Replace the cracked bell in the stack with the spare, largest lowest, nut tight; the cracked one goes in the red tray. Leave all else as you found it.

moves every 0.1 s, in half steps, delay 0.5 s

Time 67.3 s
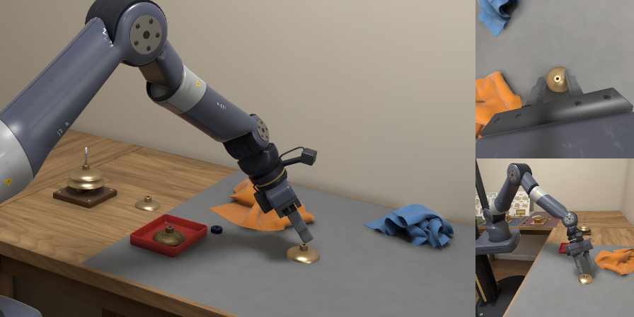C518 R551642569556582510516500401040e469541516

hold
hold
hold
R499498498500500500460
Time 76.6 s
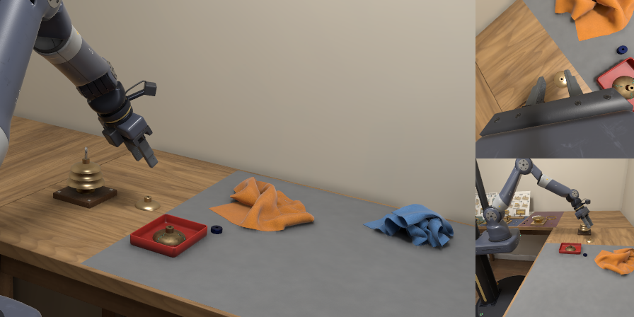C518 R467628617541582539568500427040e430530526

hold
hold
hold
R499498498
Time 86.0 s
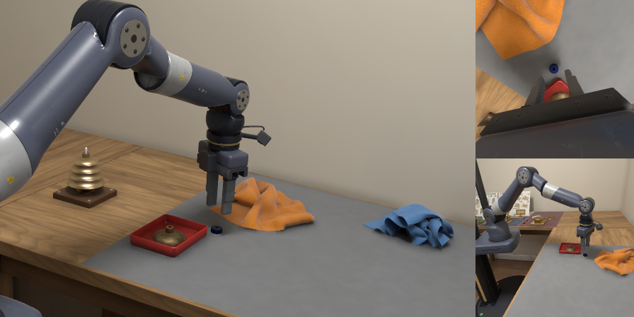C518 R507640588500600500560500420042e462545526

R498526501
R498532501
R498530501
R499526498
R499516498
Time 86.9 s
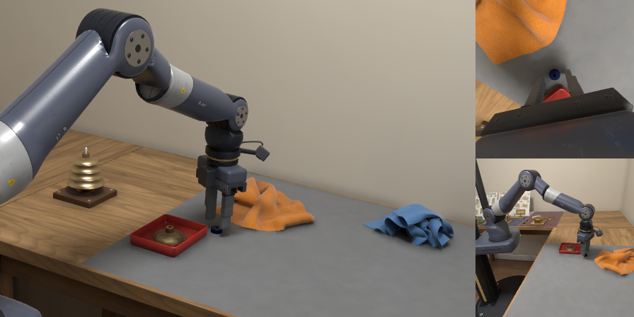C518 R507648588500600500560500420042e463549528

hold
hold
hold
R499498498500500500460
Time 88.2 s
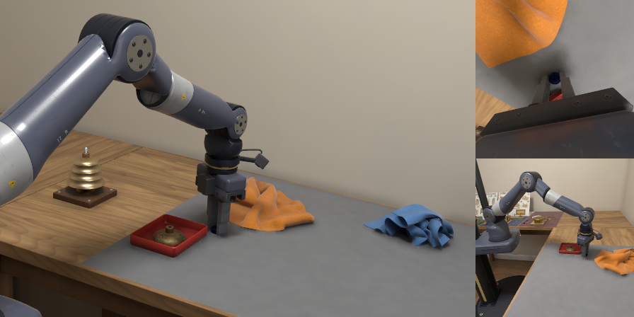C518 R507651588500600500560500420023e464551529

R488400502500498500500
R481396505501496502500
R463408515501490502500
R441426526500486500500
R421446534499482498500
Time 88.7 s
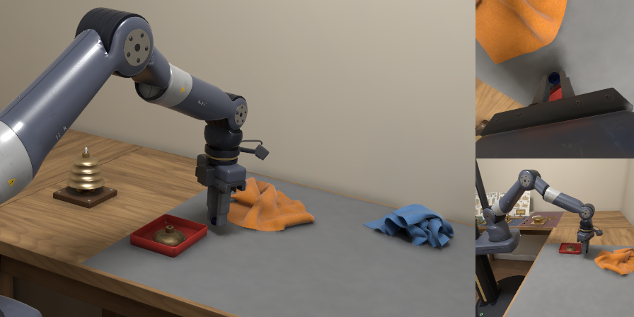C518 R507644589500600500561500420022e462547527

R412472539500480500500
R407488541500478500500
R407498541500478500500
R405500542501478502500
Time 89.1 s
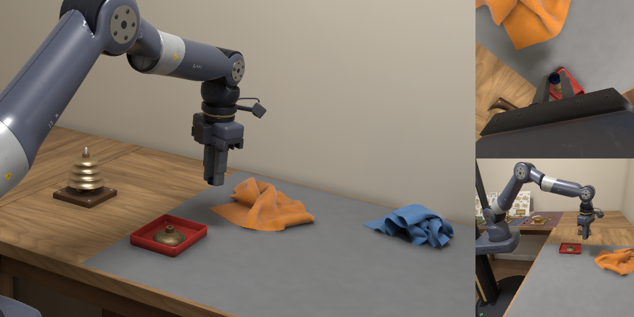C518 R502623591500600500564501423022e457539523

R405502542501478502500
R405502542500478500500
R405502542500478500500
R405502542501478502500
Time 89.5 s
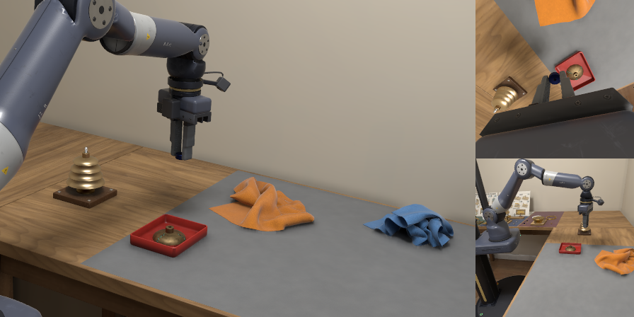C518 R484616599501600500574499433022e447535525

R405502542501478502500
R408502540500478500500
R414502537500480500500
R438506525501486502500
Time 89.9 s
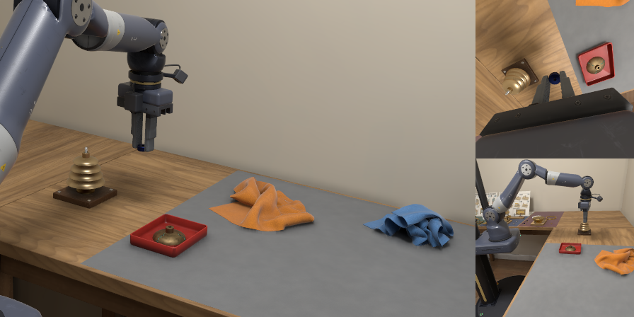C518 R463617608501600500585499447022e438536530

R466516512501492502500
R490516503
R498508501
hold
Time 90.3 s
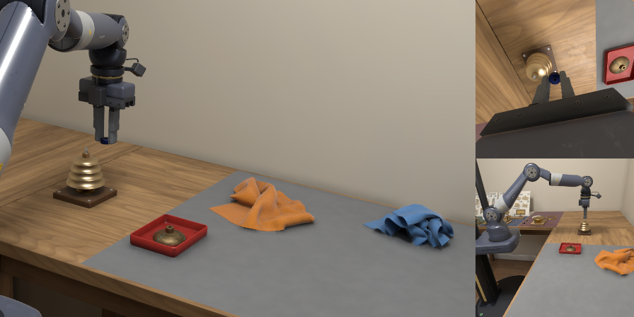C518 R442617618501600500592499462022e428540536

R500498497
hold
hold
hold
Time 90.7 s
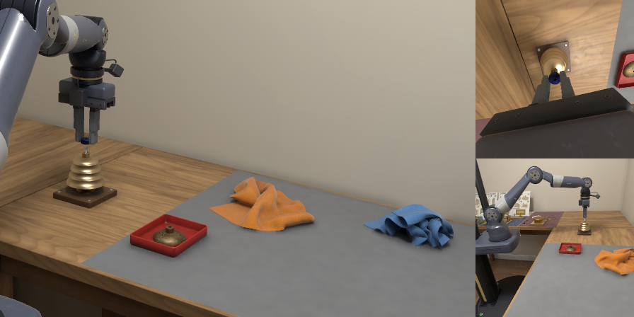C518 R433620622500600500595500468022e425544539

R502504499
R502510499
R502512496
R502510496
R502504499
hold
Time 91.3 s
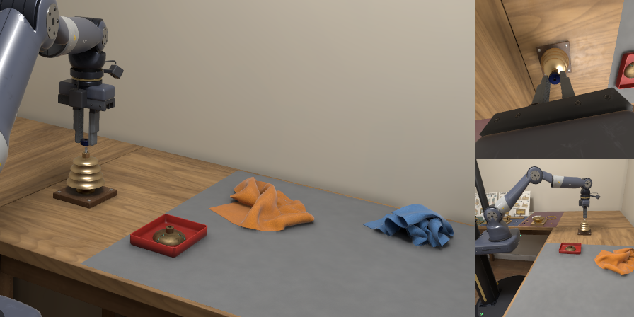C518 R432621622500600500595500468022e425544539

hold
hold
R500502497
R500506497500506500500
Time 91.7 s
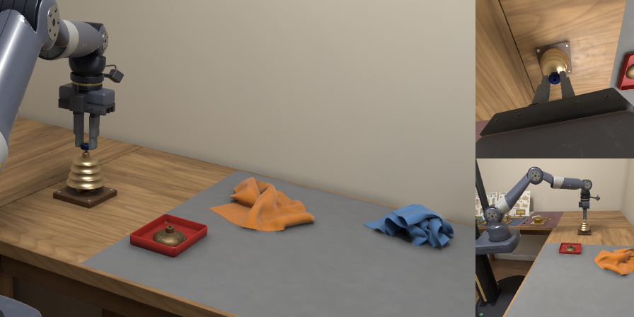C518 R433623622500600500595500468022e425544539

R500506497500546500500
R500502497500588500500
R500502497500606500500
R500502497500612500500
R500502497500612500500
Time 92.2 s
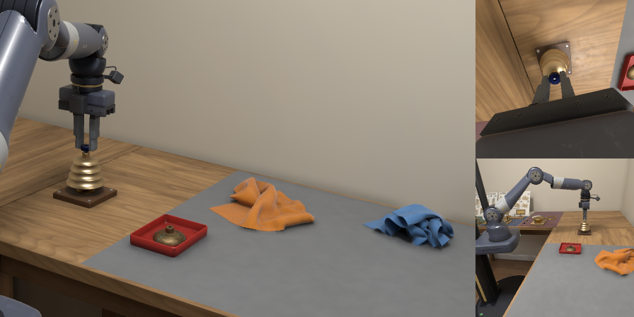C518 R433624622500600500595500468022e425545540

R500502497500612500500
R502502499500612500500
R502502499500612500500
R502502499500612500500
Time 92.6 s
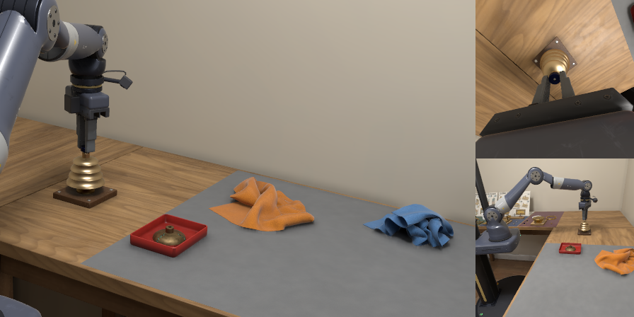C518 R433624622500600501557500418022e425545540

R502502499500612500500
R502502499500610500500
R502502499500612500500
R502502499500612500500
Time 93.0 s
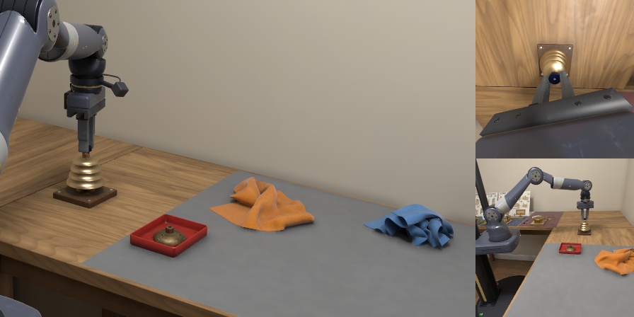C518 R433624622500600500477500403022e425545540

R502502499500614500500
R502502499500610500500
R502502499500610500500
R502502499500612500500
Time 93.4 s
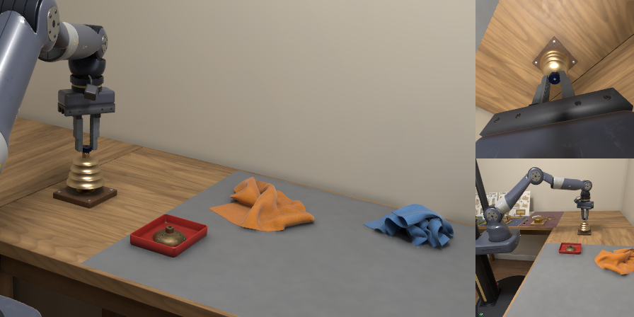C518 R433624622500600500413500451022e425545540

R502502499500612500500
R502502499500612500500
R502502499500612500500
R502502499500610500500
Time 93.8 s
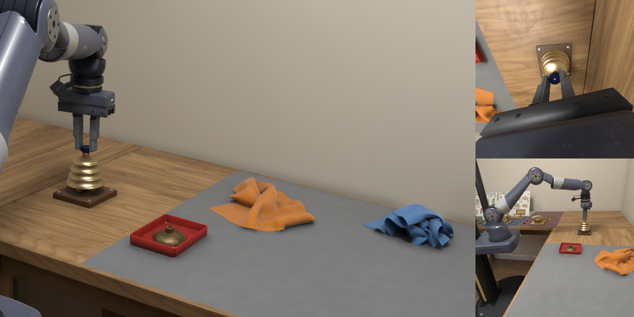C518 R433624622500600500405500532022e425545540

R502502499500612500500
R502502499500612500500
R502502499500612500500
R502502499500612500500
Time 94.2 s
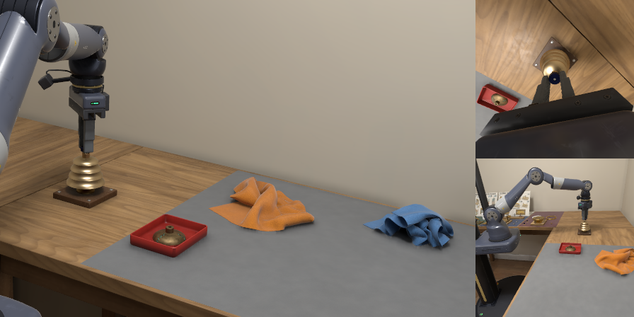C518 R433624622500600500460500592022e425545540

R502502499499610498500
R502502499499612498500
R502502499500604500500
R502502499502566499500
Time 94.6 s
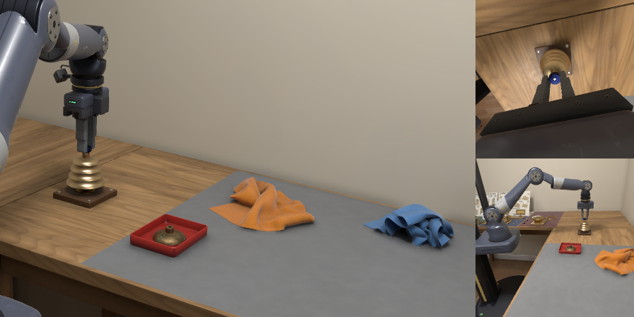C518 R433624622500600500542500591022e425545540

hold
R502502499500504500500
hold
hold
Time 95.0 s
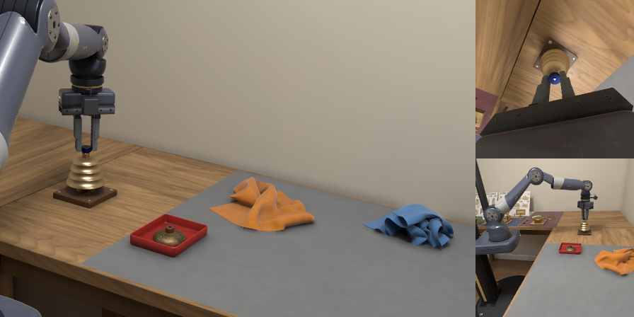C518 R433624622500600500595500531022e425545540

R502502499500500500511
hold
hold
R500498497
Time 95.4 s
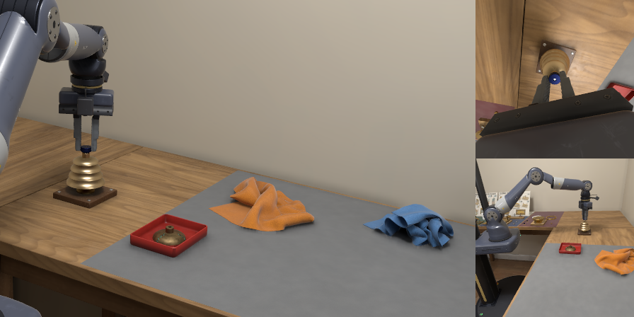C518 R433624622500600500599500513022e425545540

R500498497500492500500
R500498497500454500500
R500498497501412502500
R500498497501394502500
R502498499500390500500
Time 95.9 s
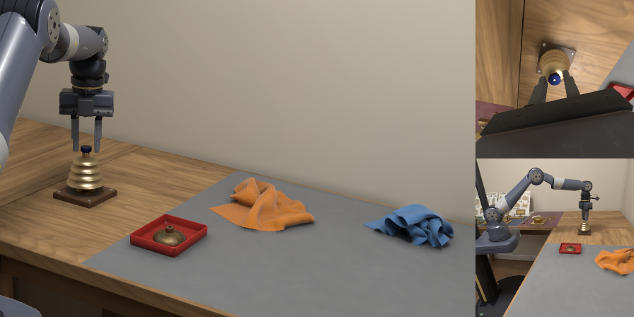C518 R433625622500600500599500513033e425545540

R502498499500388500500
R499498498500390500500
R500498497500390500500
R500498497501390502500
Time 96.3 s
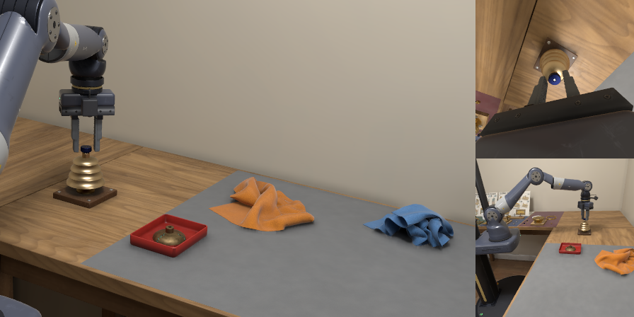C518 R433625622500600500589500545033e425545540

R502498499501390502500
R502498499500390500500
R500498497500390500500
R500498497500388500500
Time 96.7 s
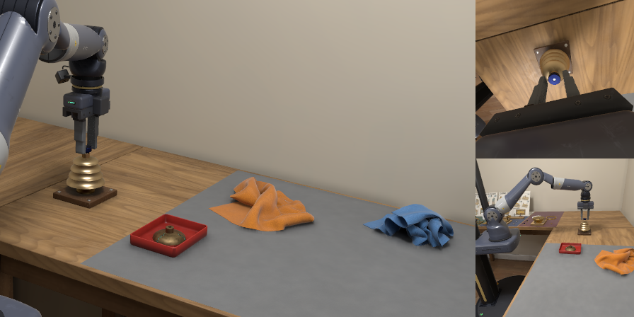C518 R433625622500600500527500596033e425545540

R500498497500388500500
R500498497500390500500
R500498497500392500500
R502498499500390500500
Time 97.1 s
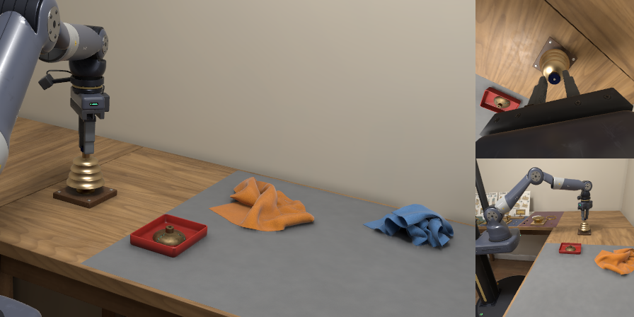C518 R433625622500600500447500585033e425545540

R502498499500388500500
R502498499500392500500
R500498497500390500500
R500498497500390500500
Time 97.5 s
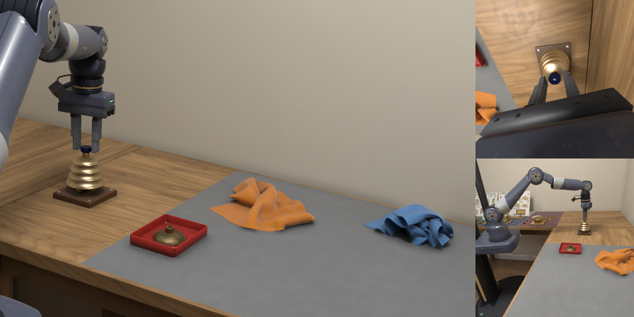C518 R433625622500600500401500517033e425545540

R499498498500388500500
R502498499501388502500
R502498499501390502500
R500496497500398500500
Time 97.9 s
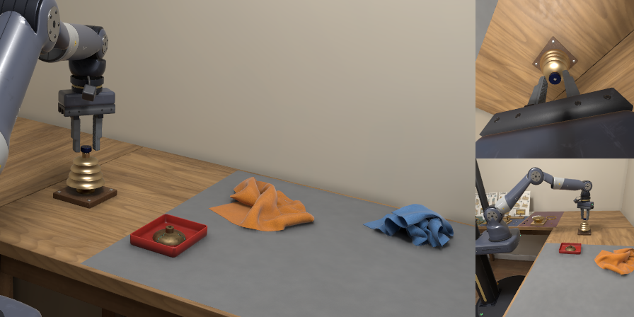C518 R433625622500600500421500439033e425545540

R500498497500434500500
hold
R502498499
hold
